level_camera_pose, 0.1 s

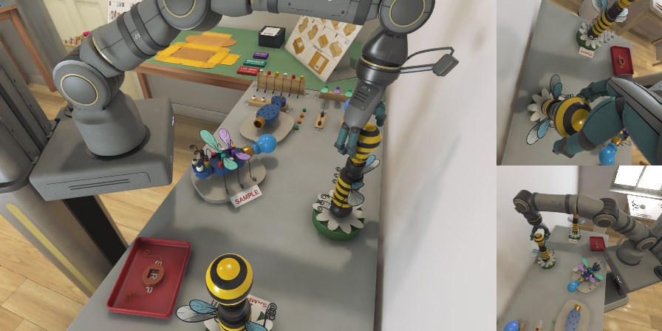R 211 327 411, 39 88 27, -73 47 -49, 67, tips 13 -1 104, 20 79 105, 5 78 105. Base. Camera 594, -1 70 72, 100 2 0
R553582353539588527427547451067t500500500i500500500m500500500 B500500500

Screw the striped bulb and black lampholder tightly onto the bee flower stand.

R553582352519588544465547419067
